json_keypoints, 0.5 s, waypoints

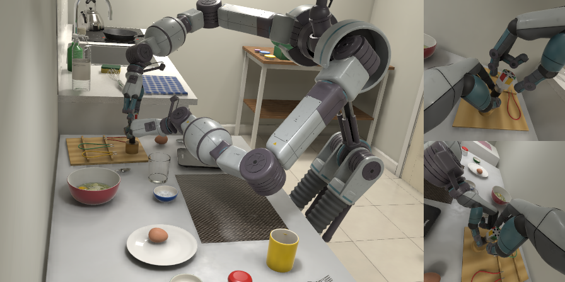R 732 -185 162, 0 0 -100, 36 93 0, 29, tips 21 24 153, 22 92 155, 9 54 93. L 732 -179 93, 29 -77 -57, -94 -35 0, 8, tips 22 -36 153, 24 -74 155, 9 -56 78. Base. Camera 853 1610 808, -23 -90 -37, -97 20 11
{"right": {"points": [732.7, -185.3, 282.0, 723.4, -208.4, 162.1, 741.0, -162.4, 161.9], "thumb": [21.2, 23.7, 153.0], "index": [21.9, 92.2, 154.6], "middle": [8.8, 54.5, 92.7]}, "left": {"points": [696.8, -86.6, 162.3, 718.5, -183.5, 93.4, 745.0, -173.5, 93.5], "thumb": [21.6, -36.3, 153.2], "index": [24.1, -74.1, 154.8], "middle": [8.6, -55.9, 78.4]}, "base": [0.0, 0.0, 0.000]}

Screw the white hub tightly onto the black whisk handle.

{"right": {"points": [733.0, -185.1, 281.6, 743.9, -207.2, 161.6, 720.9, -163.7, 161.6], "thumb": [21.7, 22.9, 153.0], "index": [22.0, 92.4, 154.6], "middle": [8.8, 54.6, 92.4]}, "left": {"points": [695.9, -85.6, 161.6, 722.0, -181.4, 93.5, 740.7, -174.3, 93.6], "thumb": [24.2, -53.4, 148.3], "index": [26.9, -58.0, 149.1], "middle": [8.6, -55.7, 77.9]}, "base": [0.0, -0.1, 0.000]}
